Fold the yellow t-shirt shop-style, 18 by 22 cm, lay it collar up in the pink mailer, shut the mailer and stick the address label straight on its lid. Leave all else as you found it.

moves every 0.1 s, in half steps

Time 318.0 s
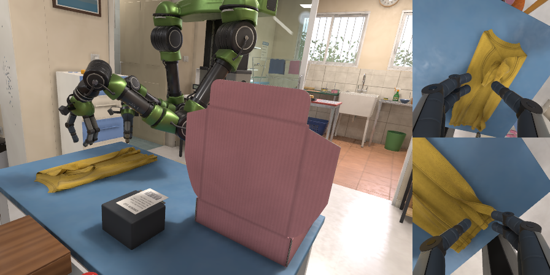C516 R417588533498600502476497597035t500473646i512526646m488525646e463567610 L400570462498600502406497534035t500527646i512475647m488474647e484558490

R500500500495508497500 L502488499495498494500
L502490499
hold
hold
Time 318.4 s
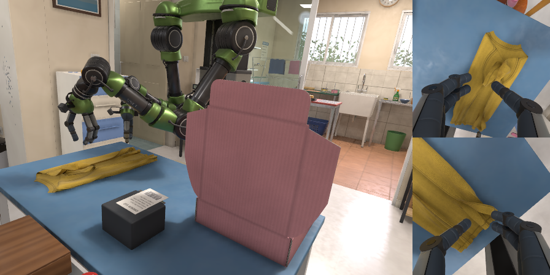C516 R417588533499600500479499598035t500473646i512526646m488525646e464567611 L400569461500600500406500533035t500527646i512475647m488474647e482557490

R501498502
hold
Rt500496500i500504500m500504500 L504500502t500502500i500498500m500498500
R501500502 L509500508
R502502503m500504500 L516500518
R504502505 L524500527
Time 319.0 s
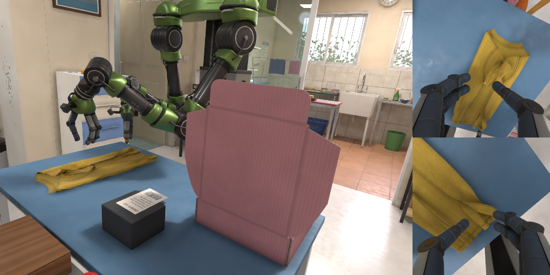C516 R417588533499600500479499598042t500470646i512529646m488529646e464567611 L401569463500600500406500533039t500528646i512473647m488473647e483557491

R504504505500502500500t500499500 L532500534
R503504508 L538502539
R503504508 L543502545
R505504509500502500500 L548506554
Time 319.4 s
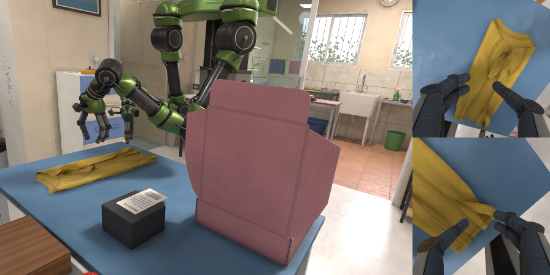C516 R417589534499600500479499598043t500469646i512529646m488530646e465566612 L407569469500600500406500533039t500528646i512473647m488473647e488561495

R505506509 L551510559500502500500
R505506509500504500500 L555514561
R505506509 L555514561
R505506509500504500500 L554516562
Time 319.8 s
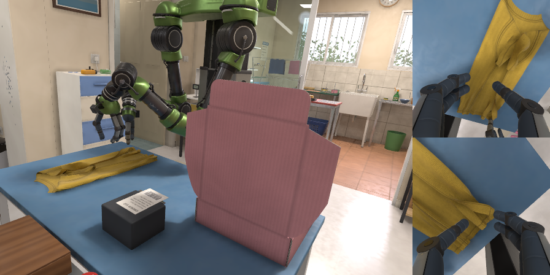C516 R418590536500600500481499598043t500469646i512529646m488530646e467566614 L417572480499600500406499534039t500528646i512473647m488473647e498565501

R505508509 L553518560
R505508509499504498500 L550520560502502499500
R505506509 L550522560
R505506509500504500500 L548522559
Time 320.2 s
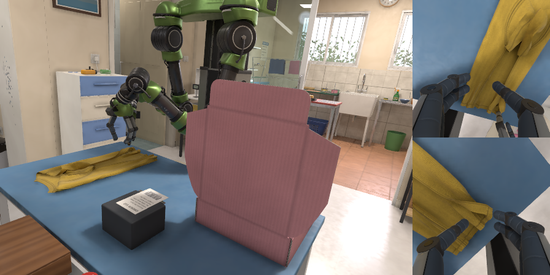C516 R418591537500600500483500599043t500469646i512529646m488530646e469565615 L425576491500600500406500535039t500528646i512473647m488473647e508568507

R505506509 L548524559
R505506509 L546524558
R505506509500502500500 L545526561
R505506509500504500500 L544528559
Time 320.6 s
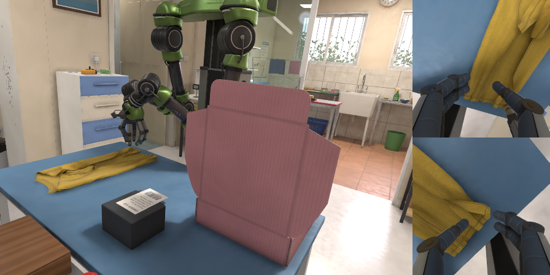C516 R419593539500600500485500599044t500469646i512529646m488530646e470564617 L433580501500600500406500535039t500528646i512473647m488473647e519570511

R503506510 L543532558
R503506510500504500500 L542536556
R505506509 L542540556
R505506509 L539540550
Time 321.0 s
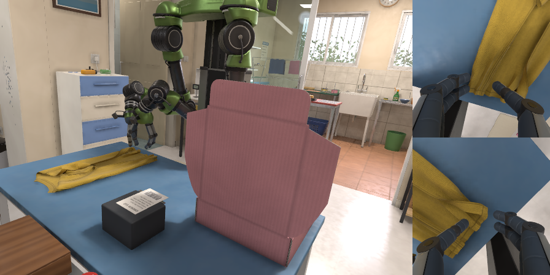C516 R419594540500600500487500599044t500469646i512529646m488530646e472563618 L440587511500600500406500535039t500528646i512473647m488473647e531570514

R505506509500502500500 L536540546
R503506508 L528536539
R502504506500502500500 L524534534
R501504504 L519528528
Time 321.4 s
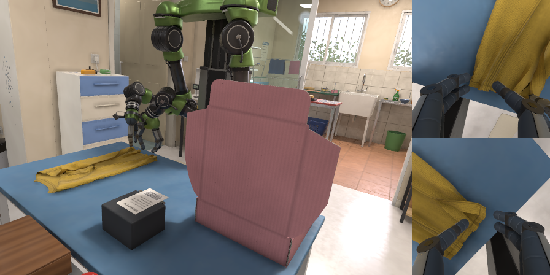C516 R420595541500600500488500599044t500469646i512529646m488530646e474562619 L445593518500600500406500535039t500528646i512473647m488473647e541569513

R502502503 L517522522
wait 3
L501500502
hold
hold
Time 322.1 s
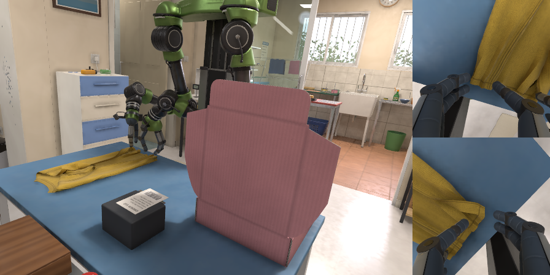C516 R420595542500600500488500599044t500469646i512529646m488530646e474562620 L447595520500600500406500535039t500528646i512473647m488473647e545568512

hold
R500506500 L500504500
R500512497500502500500 L498510501
R502518496 L497518500
R502520496 L497522500
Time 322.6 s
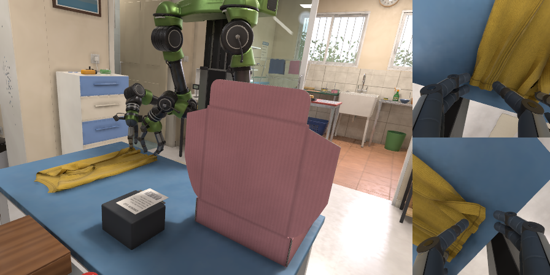C516 R420596541500600500489500599044t500469646i512529646m488530646e474562620 L447596520500600501406500535039t500528646i512473647m488473647e545568512

R501524494498500501500 L499524498499502498500
R501524494 L499524498
R501522494 L497522500
R502518496 L498518501
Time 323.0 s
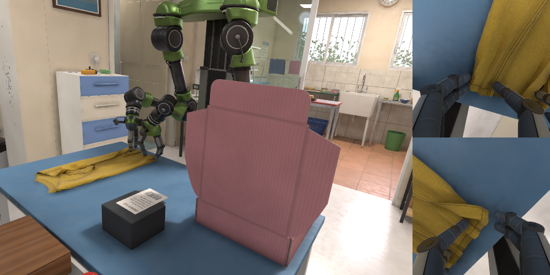C516 R420601540500600500489500599044t500469646i512529646m488530646e474562621 L446601520501600500407501535039t500528646i512473647m488473647e545568513

L500510500
L500504500
R502500499
hold
hold
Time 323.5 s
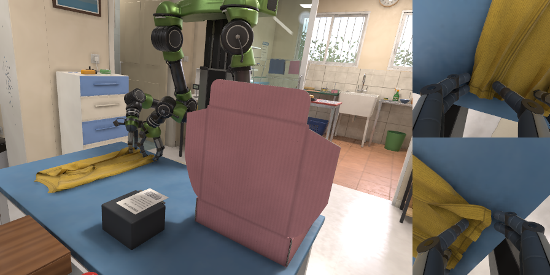C516 R420602540500600500489500599044t500469646i512529646m488530646e474562621 L446602520501600500407500536039t500528646i512473647m488473647e545568513

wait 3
R498500501
hold
hold
R500498500
hold
hold
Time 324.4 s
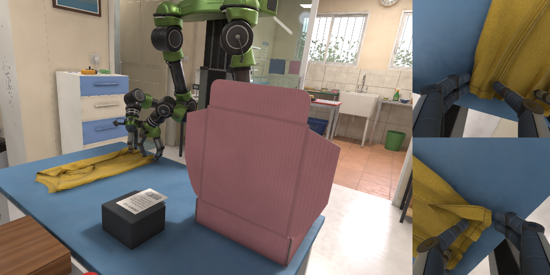C516 R420602540500600500489500599044t500469646i512529646m488530646e474562621 L446602520501600500407500536039t500528646i512473647m488473647e545568513

R500500500
R500504500 L501504502
R500506500 L500506500
R503506500 L502508499
R503506500 L502506499
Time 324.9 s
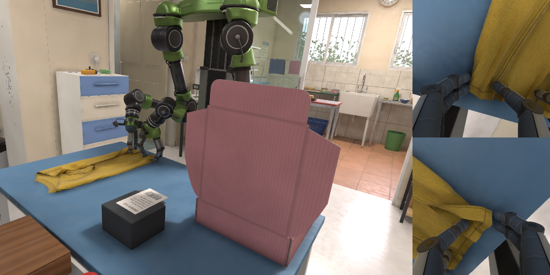C516 R420603540500600500489500599044t500469646i512529646m488530646e474562621 L446603520501600500407501536039t500528646i512473647m488473647e546568513

R501506502 L501506502
R500506500 L501506502
R500506500 L500506500
R500506500500502500500
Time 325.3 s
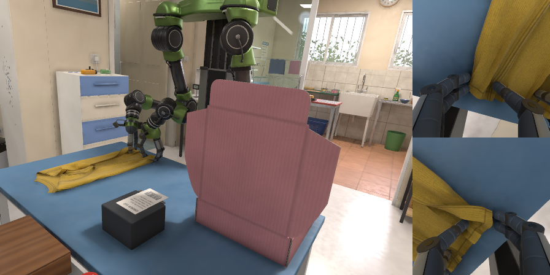C516 R420604540500600500489500599043t500469646i512529646m488530646e474562621 L446604520500600500407500536039t500528645i512473647m488473647e546568513

L500506500500500500500
hold
L503504500
hold
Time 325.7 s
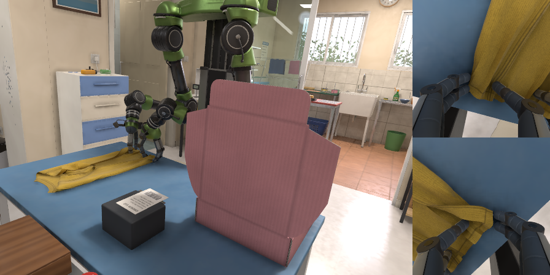C516 R420604540500600499489501599043t500470645i512529646m488530646e474562622 L446604520499600500407499536038t500528645i512473647m488472647e546568513

Lm500501500
L500504500
Rt500498500
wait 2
Rt500504500i500496500m500496500 Lt500496500i500505500m500505500
R500504500
R500504497i500496500m500496500 L498506501t500495500i500505500m500505500
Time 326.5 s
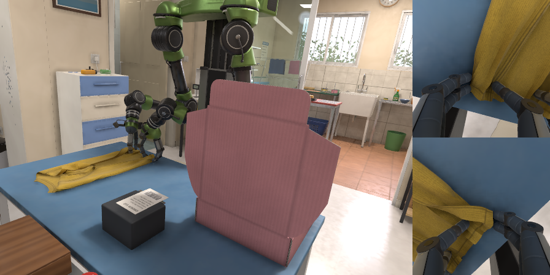C516 R420604540500600499490501599041t500470645i512528646m488528646e474562622 L446604520499600500407499536035t500527645i512475647m488475647e546568513

Rt500504500i500496500m500496500 Lt500496500i500505500m500505500
R500504497i500496500m500496500 L498504501t500496500i500505500m500505500
R500504497t500504500i500496500m500496500 L498504501t500496500i500505500m500505500
R500506497i500496500m500496500 L498506501t500496500i500505500m500506500
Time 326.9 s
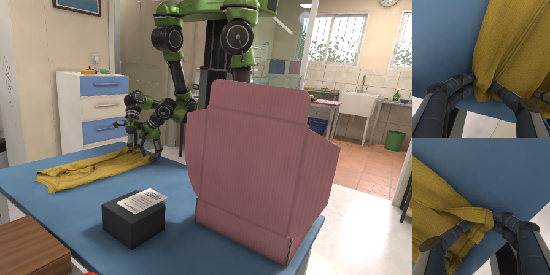C516 R420604539500600499490501599031t500475645i512523646m488523646e474562621 L445604520499600500407499536024t500522645i512481647m488481647e546568512

R500506497t500503501i500496501m500496501 L498506501t500496501i500505500m500505500
Rt500503501i500496501m500496501 L498506501t500496501i500505500m500506500
R502504499t500503500i500496500m500496500 L498506501t500496501i500506500m500506500
R500506497t500504500i500494500m500494500 Lt500495500i500506500m500506500
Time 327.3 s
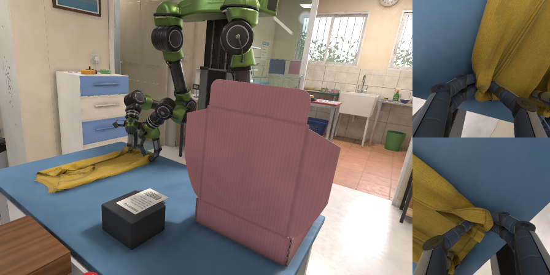C516 R420604538500600499490501599024t500478645i512519647m488520647e473562621 L444604520499600500407499536015t500518646i512486647m488487647e545568512

R502506496t500505500i500494500m500494500 L500506500t500494500i500506500m500506500
Ri500495500m500495500 L500506500t500499500i500506500m500506500
R500504497t500504501i500494500m500495500 Li500507499m500507499
Rt500504501i500494500m500494500 Li500507499m500507499
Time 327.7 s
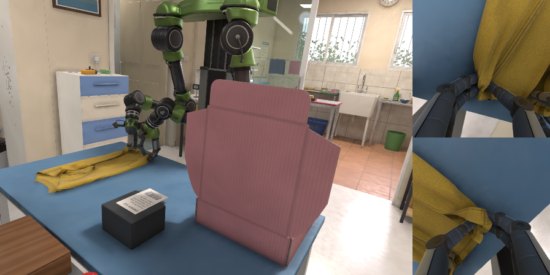C516 R420604538500600499490501599014t500482645i512513647m488514647e472562621 L444604520499600500407499536007t500516646i512492647m488492648e544568512

R502506499t500504500i500494500 Lt500501500i500507499m500507499
Rt500505500i500494500m500494500 Li500506499m500506499
Rt500505500i500494500m500494500 Lt500493498i500506497m500506497
Ri500494499m500494499 Lt500480492i500514493m500515492
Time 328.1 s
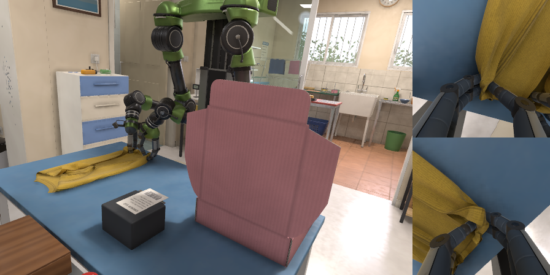C516 R420604537500600499490501599002t500488645i512506647m488508647e472562621 L444604520499600500407499536004t500517645i512496647m488496647e544568512

R500506503t500505500i500494499m500494499 Lt500470484i500522487m500523486
Rt500499500m500494499 Lt500469482i500523486m500525485
Rt500512495i500490496m500490496
Rt500523488i500481490m500481490
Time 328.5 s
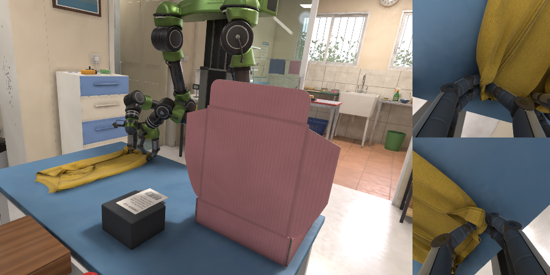C516 R420604537500600499490501599000t500488646i512504648m488505647e472562621 L444604520500600500407500536000t500514644i512497646m488496647e544568512

Rt500532480i500474484m500475484
hold
Rm500476485
Rt500529482i500476485m500476486
hold
R501502502 L502502499
R499498498 L500498497
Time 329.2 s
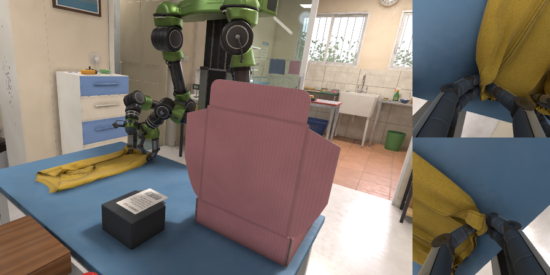C516 R420604537500600499490501599000t500490644i512503646m488504646e472562621 L444604520500600500407500536000t500514644i512497646m488496647e544568512

R498492497 L498492494
R495484494 L494486492
R494480492 L493480491
R491476489 L491476489
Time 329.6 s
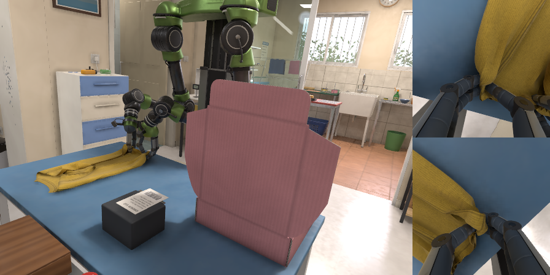C516 R419602536500600500490500599000t500490644i512503646m488504646e471563620 L443601519500600500407500536000t500514644i512497646m488496647e543568513

R490474487 L490474487
R488470484 L489472486
R486468483 L488468484
R484464480 L485466481
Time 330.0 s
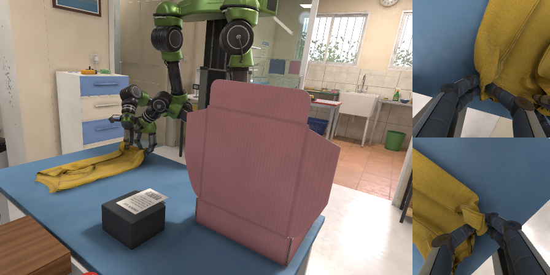C516 R417597534500600500490500599000t500490644i512503646m488504646e468565616 L441597517500600500407500536000t500514644i512497646m488496647e539569513

R483462478502498499500 L484462477
R482458474 L481460472499502498500
R479456470 L478456469
R476454466 L476454466
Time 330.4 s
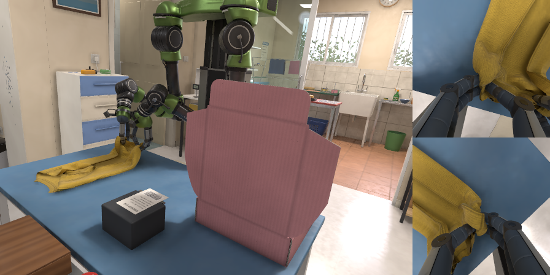C516 R413589529500600500489500599000t500490644i512503646m488504646e462568609 L437589511501600500407501536000t500514644i512497646m488496647e532570513

R474454464 L474454464
R472454461 L473454463
R471454459 L471454459498502501500
R469454458498498501500 L469454458
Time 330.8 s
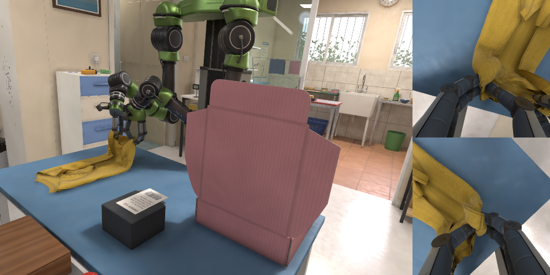C516 R409582523501600501489500599000t500490644i512503646m488504646e453570598 L433582505501600500407501537000t500514644i512497646m488496647e522570512

R469456458 L468456456
R468458456 L468458456
R467460455 L470458455500502500500
R466458453 L467456452
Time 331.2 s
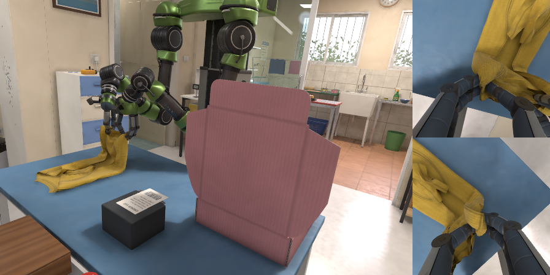C516 R402574514500600500488500599000t500490644i512503646m488504646e444570587 L427574497500600500407500538000t500514644i512497646m488496647e511569509

R465458452501498502500 L465458449
R463460450 L462460448500502500500
R462466448500498500500 L462466448
R462476448 L462474448500502500500
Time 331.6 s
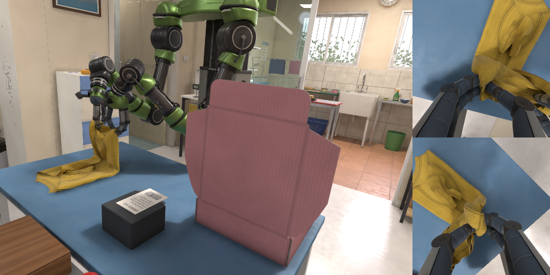C516 R397568506500600501487499599000t500490644i512503646m488504646e435568575 L421568488501600500408501539000t500514644i512497646m488496647e500566504

R462486448502498499500 L465486452502502499500
R463500450503498498500 L466500450503502498500
R463512450505498496500 L467512452505502496500
R463524450506500495500 L469526453508502497500
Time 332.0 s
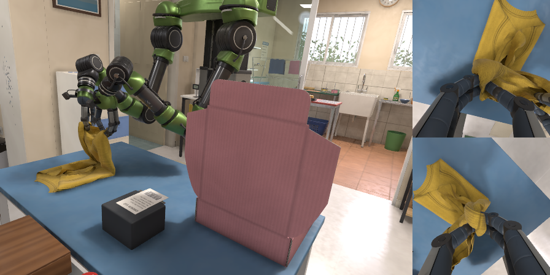C516 R389568496502600503486497599000t500490644i512503646m488504646e429564567 L414568478503600502408502540000t500514644i512497646m488496647e493563499

R463532450506500495500 L468534456508502497500
R466538450506498495500 L470540455508502497500
R466542453506498495500 L471542457506502495500
R468542456506498495500 L472540458506500495500
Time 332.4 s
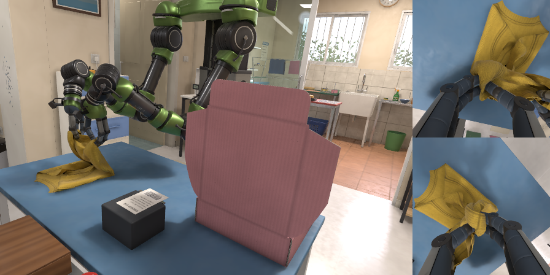C516 R383574488505600507485494599000t500490644i512503646m488504646e424561560 L409574472505600506409502541000t500514644i512497646m488496647e489561495

R469540458508500497500 L472540461506500495500
R471538459509500495500 L474538464509502495500
R472536461509500493500 L474536464511502494500
R473534463509498493500 L476536466511502494500
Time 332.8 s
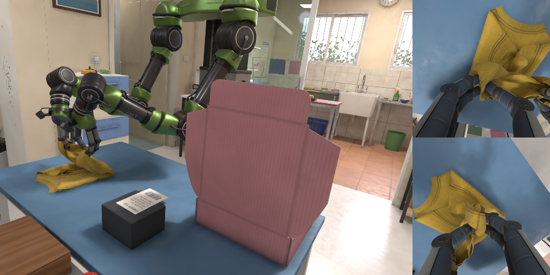C516 R377582480510599514484488598000t500490644i512503646m488504646e419557554 L403582464510599513409504542000t500514644i512497646m488496647e485558490

R474534464508498494500 L477534467511500494500
R477534467508498494500 L479532470508500494500
R479532470508500494500 L483530475508500494500
R481528476506500495500 L484528477506502495500
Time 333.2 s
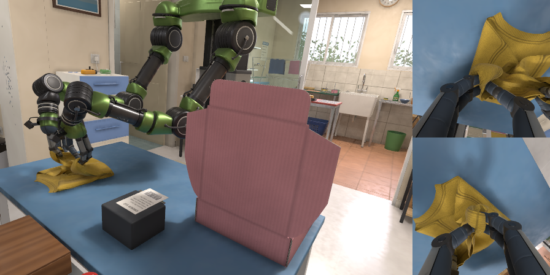C516 R373588474514597519483483597000t500490644i512503646m488504646e414552548 L400588459514597518410505543000t500514644i512497646m488496647e480554486

R483526478506500495500 L486528478508502497500
R485524481505500496500 L488524481508500497500
R488522481505500496500 L490522485506500498500
R490520485505500496500 L492520486505500496500
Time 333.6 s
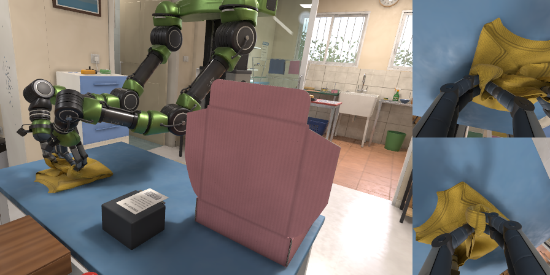C516 R370593470517596523482480596000t500490644i512503646m488504646e411547543 L397593456516596522410505543000t500514644i512497646m488496647e477551482

R490516487 L493516488503500498500
R493514491503500498500 L494514489503500498500
R495510494 L497512492
R498506497502500499500 L498506497502500499500
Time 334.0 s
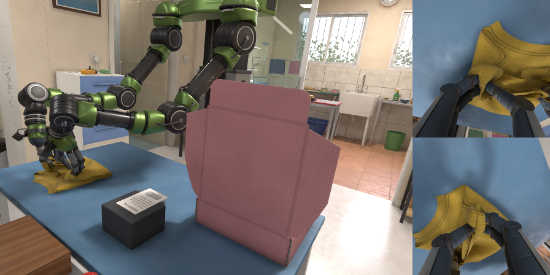C516 R369595469518595525482478596000t500490644i512503646m488504646e409544540 L396595454518595524410506544000t500514644i512497646m488496647e475548480

hold
hold
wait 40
R502498499
R500500497 L500500500
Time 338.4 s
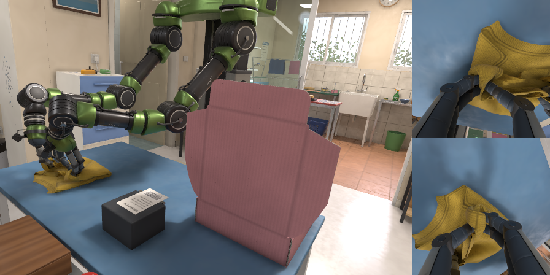C516 R369596468518595525482478596000t500490644i512503646m488504646e408543540 L396595454518595525410506543000t500514644i512497646m488496647e474548480

R498500494 L499502498
R495502494 L499502496
R494502492 L499502496
R495502494 L499502496
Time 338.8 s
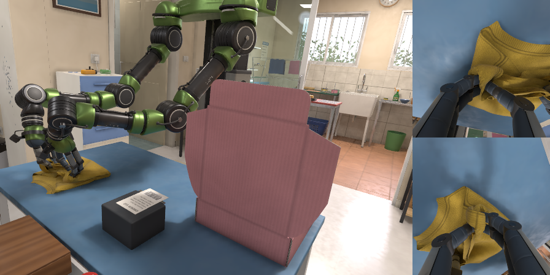C516 R368596467518595525482478596000t500490644i512503646m488504646e407542539 L396596453518595525410506543000t500514644i512497646m488496647e474547479

R495502494 L499502498
R495500494 L499502498
R497500492 L499502498
R498500494
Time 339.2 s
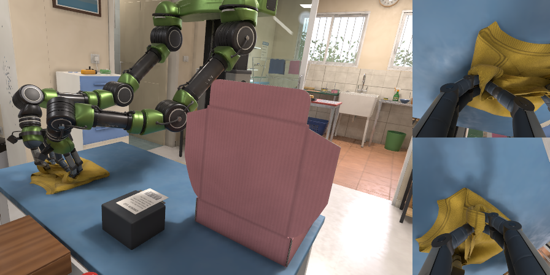C516 R367597466518595525482478596000t500490644i512503646m488504646e406540537 L395597452518595525410506543000t500514644i512497646m488496647e473547479

hold
hold
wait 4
R502498503
hold
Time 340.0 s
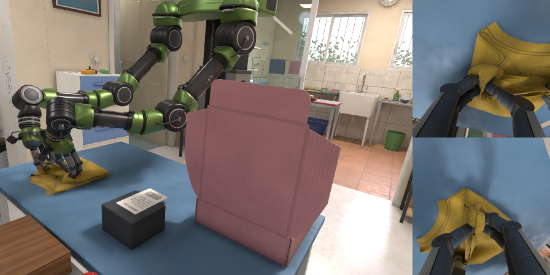C516 R367597465518595525482478596000t500490644i512503646m488504646e406539537 L395597452518595525410506543000t500514644i512497646m488496647e473547479

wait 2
R501498502i500476486m500477486 Lt500471483m500524485
Rt500519489i500487491m500487491 Lt500480490i500513492m500514491
Rt500499498i500507498m500506498 Lt500498498i500493498m500494498
Rt500484501i500521500m500520500 Lt500512501i500479500m500480500
Rt500481502i500523501m500522501 Lt500515502i500477501m500478500
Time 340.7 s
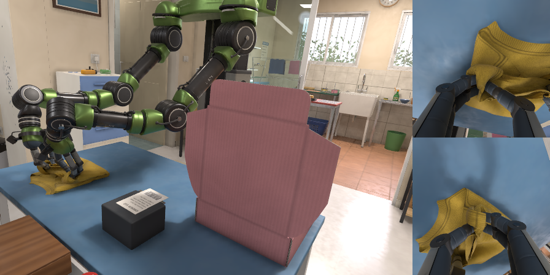C516 R367597465518595525482478596004t500488643i512509645m488510645e406539537 L395597452518595525410506543008t500515643i512490645m488490646e473547479

Rt500482502i500520501m500519501 Lt500516502i500481501m500481500
Rt500493501i500509501m500508501 Lt500506501i500492500m500491500
Ri500502500 Lm500498500
Rt500501500 Lt500499500i500501500
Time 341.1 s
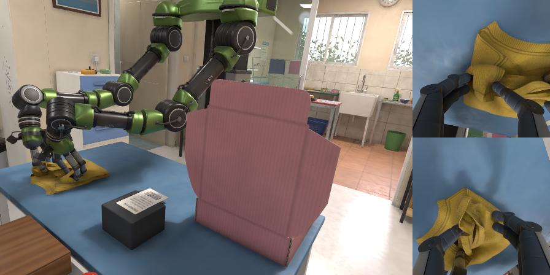C516 R367597465518595525482478596038t500472645i512527647m488527647e406539537 L395597452518595525410506543038t500528645i512473646m488473646e473547479

Rt500501500m500499500 Lt500493498i500505499m500505499
Lt500488496i500509498m500508498
Lt500488496i500510498m500509498
Lt500494499i500506499m500505499
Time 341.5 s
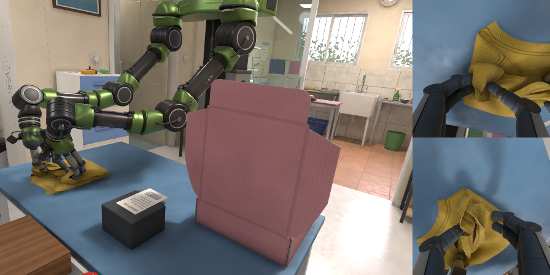C516 R367597465518595525482478596036t500473645i512526646m488526647e406539537 L395597452518595525410506543024t500520643i512479645m488478645e473547479

Lt500500501i500502500m500502500
Lt500502502i500500501m500500501
Lt500503502i500499502m500499502
Li500499501
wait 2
R500492500 L500494500
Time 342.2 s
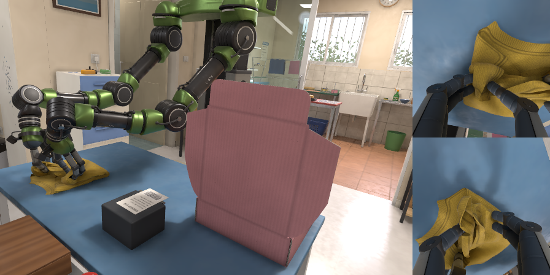C516 R367597465518595525482478596036t500473645i512526646m488526647e406539537 L395597452518595525410506543021t500519645i512482646m488481646e473547479

R497484500498500501500 L500488497498500501500
R496476498495500504500 L499482496497502502500t500501501
R497472500494500505500 L499478496495502504500
R498468501492498506500 L499474496494500505500
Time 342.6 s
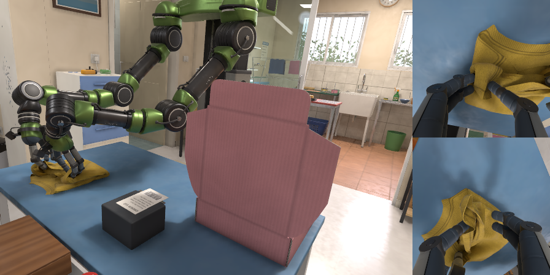C516 R366593465516596523482480596036t500473645i512526646m488526647e406540538 L394594451517596523410506544022t500520645i512482646m488481646e473546479

R498466501492498506500 L501470494495500507500
R497462502492500506500 L502468496493500508500
R498462504491500507500 L503466498492500506500t500504500i500495501m500496500
R501462512491498507500 L506466501492500506500t500507500i500493501m500494500
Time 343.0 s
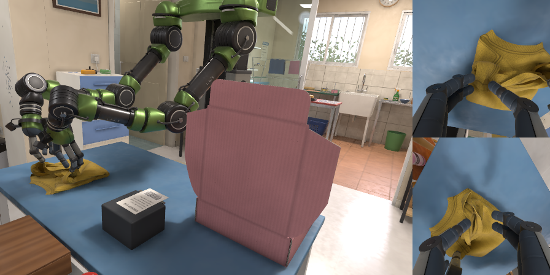C516 R365587465512598517482485597036t500473645i512526646m488526647e408542539 L394589450513597519410504544026t500522646i512480646m488479646e474548479

R505466516491496507500 L508464501492500506500t500506500
R511466524492496506500 L512466506492498506500i500496500
R516468530492496506500 L515464509492498506500m500498500
R521468537491498505500 L518466514491498505500
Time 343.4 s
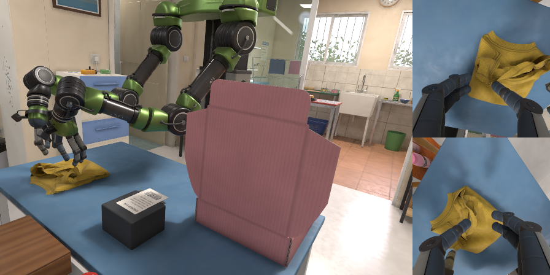C516 R367581469508599512480489597036t500473645i512526646m488526647e410547544 L396583451509599514410502543035t500527646i512475647m488475646e477550481

R523472543491498505500 L522468518491498505500
R526476546491496505500 L524470521489498506500
R526478546492496506500 L527472525491498507500
R526482543492496506500 L527474525492498506500
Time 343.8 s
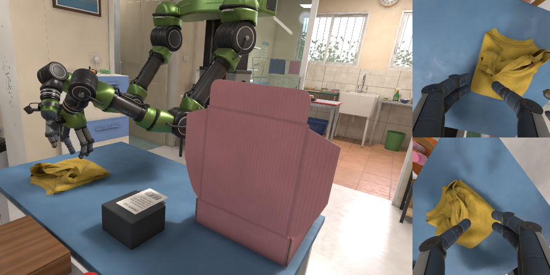C516 R371577476504600507479494598036t500473645i512526646m488526647e415553551 L400578454505600508409501541036t500527646i512474647m488474646e481554485

R525486541494496505500 L527478525492498506500
R524492540 L526482523494498505500
R524494540497498502500 L524484524494496505500
R524494540497498502500 L525486526
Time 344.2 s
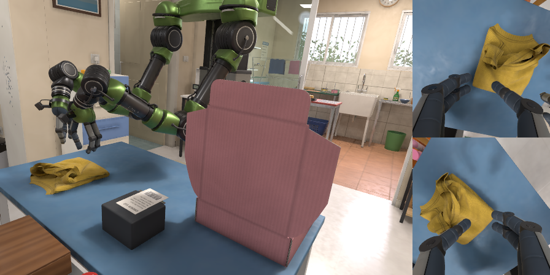C516 R375576483502600504477497597036t500473645i512526646m488526647e419558557 L404575458502600504408500540036t500527646i512474647m488474646e485558489

R525494539497496502500 L525488526496496501500
R524496537497496502500 L525490526496498501500
R523496536 L523492526497498502500
R519496531498498501500 L520494522497498502500
